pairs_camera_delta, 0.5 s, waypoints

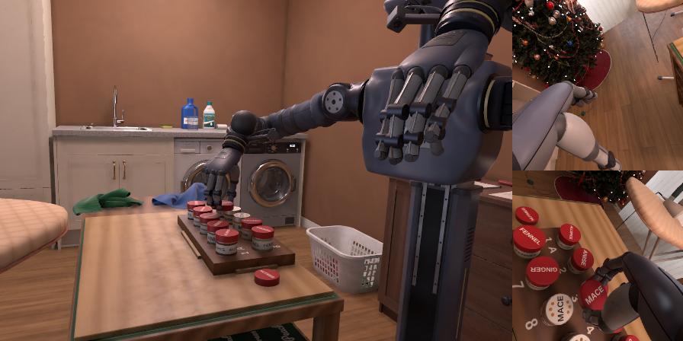R -81 80 921, -4 99 14, -52 10 -85, 41, tips 15 18 124, 23 75 125, 6 74 125, -10 42 56, -22 41 51. L 181 -26 422, -4 99 16, 76 -7 64, 96, tips 15 12 123, 21 -106 124, 4 -106 125, -13 -107 122, -28 -104 102. Base. Camera 334, 4 -99 -16

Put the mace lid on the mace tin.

R: position x=+45 y=+13 z=+13 rotation rx=-0.5 ry=+0.0 rz=-0.2 grip=-15 thumb thumb_x=+5 thumb_y=+45 thumb_z=-17 index index_x=-2 index_y=-24 index_z=-7 middle middle_x=-1 middle_y=-22 middle_z=-8 ring ring_x=+0 ring_y=+1 ring_z=-1 little little_x=+0 little_y=+1 little_z=-1 | L: position x=+0 y=+0 z=+0 | base forward=+0 left=+0 turn_left=+0.0
